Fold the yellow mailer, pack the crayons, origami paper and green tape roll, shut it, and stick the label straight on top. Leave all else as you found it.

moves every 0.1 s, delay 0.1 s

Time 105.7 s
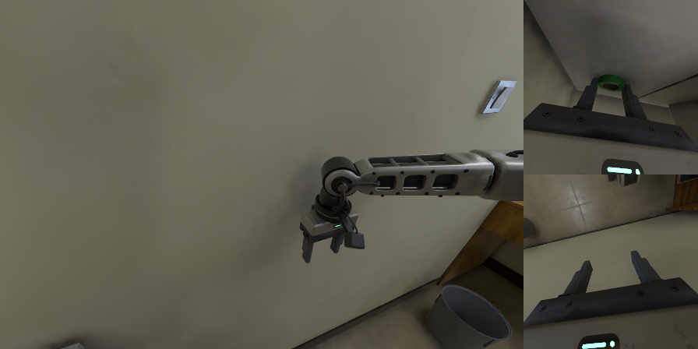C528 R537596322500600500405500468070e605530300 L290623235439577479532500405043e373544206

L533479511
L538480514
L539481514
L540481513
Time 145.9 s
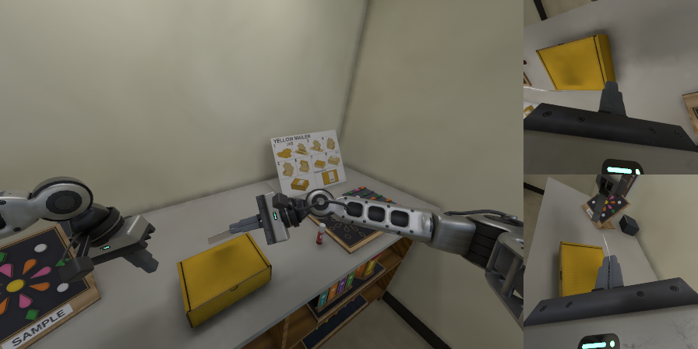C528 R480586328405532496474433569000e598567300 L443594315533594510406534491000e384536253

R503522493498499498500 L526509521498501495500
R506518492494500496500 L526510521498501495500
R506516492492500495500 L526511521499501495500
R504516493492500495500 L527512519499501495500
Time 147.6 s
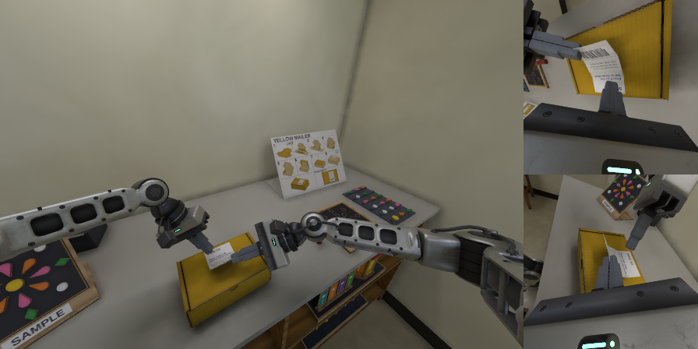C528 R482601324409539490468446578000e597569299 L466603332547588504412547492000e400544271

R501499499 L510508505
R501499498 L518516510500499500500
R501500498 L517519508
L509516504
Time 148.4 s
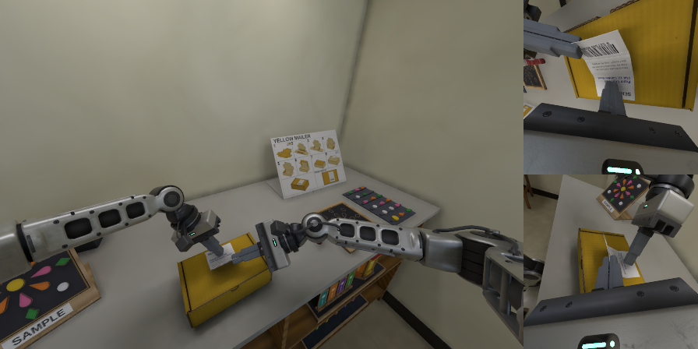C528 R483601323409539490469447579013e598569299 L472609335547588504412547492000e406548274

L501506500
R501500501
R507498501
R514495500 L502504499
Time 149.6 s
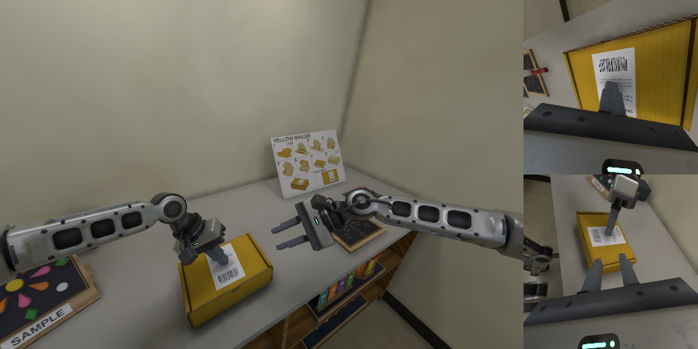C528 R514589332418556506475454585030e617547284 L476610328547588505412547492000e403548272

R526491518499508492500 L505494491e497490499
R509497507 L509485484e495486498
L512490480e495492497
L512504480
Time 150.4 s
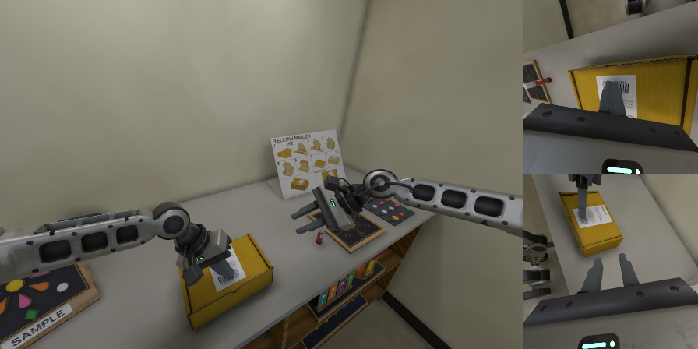C528 R523586338424564513479458588030e618545282 L481610319547588505412547492000e402546271

L500505500
hold
hold
L497492499
L492478498500500500530
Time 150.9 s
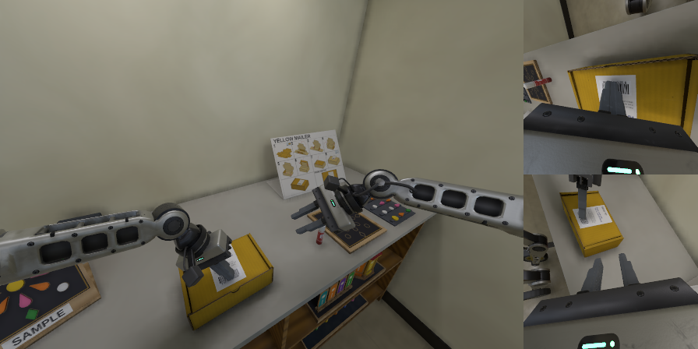C528 R523586338424564513479458588030e618545282 L481609319547588504412547492000e401546271

L482466493500500500500
L472464486
Re500500500 L464468482e472482472
L460474479e471486467
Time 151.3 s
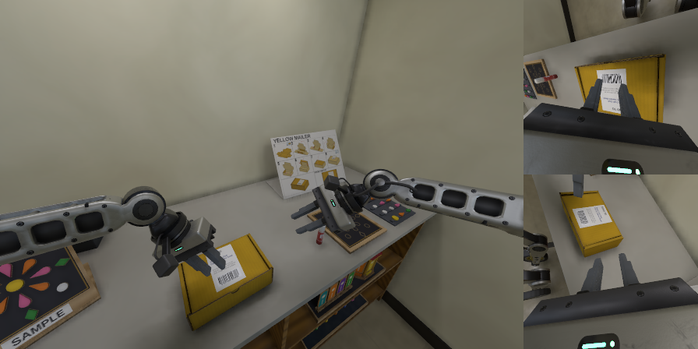C528 R523586338424564513479458588030e618545282 L470595314547588505412547492030e392539263

L458479477e473490464
L460484478
L475492486
hold
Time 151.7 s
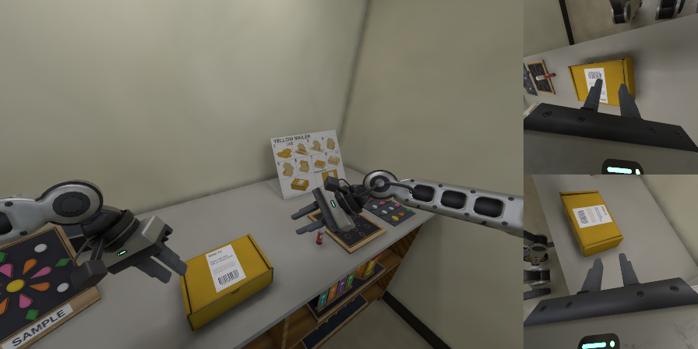C528 R523586338424564513479458588030e618545282 L455588305547588505412547492030e382536249

L500500500
hold
hold
hold
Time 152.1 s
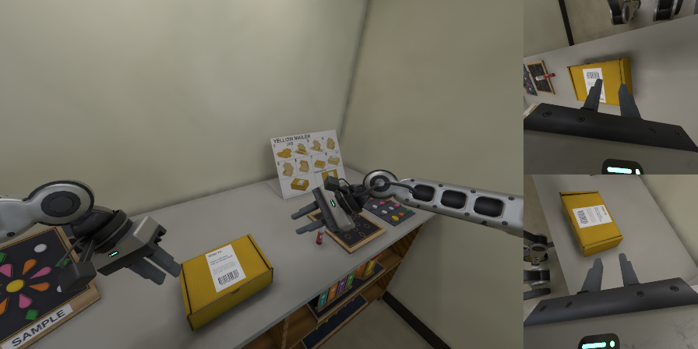C528 R523586338424564513479458588030e618545282 L455588305547588504412547492030e382536249

R500500500
hold
hold
hold
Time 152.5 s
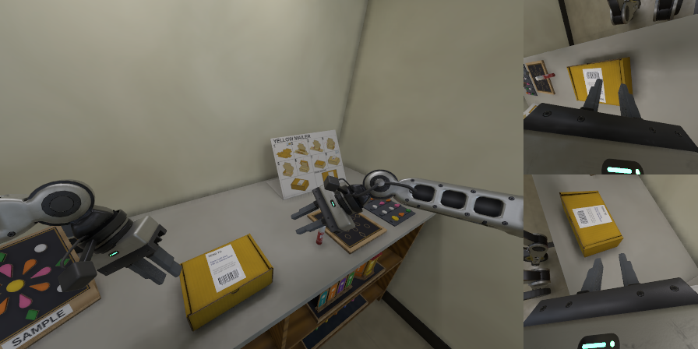C528 R523586338424564513479458588030e618545282 L455588305547588504412547492030e382536249

hold
hold
hold
hold
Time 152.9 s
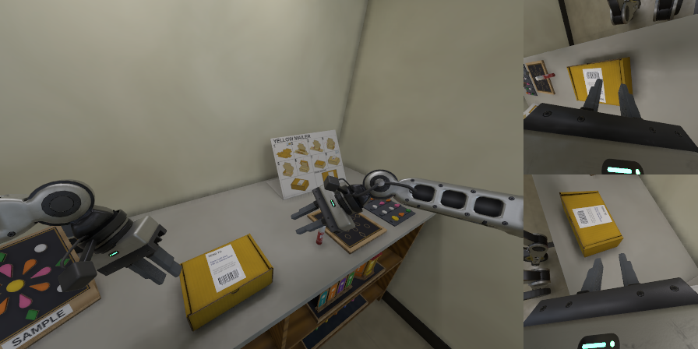C528 R523586338424564513479458588030e618545282 L455588305547588504412547492030e382536249

done
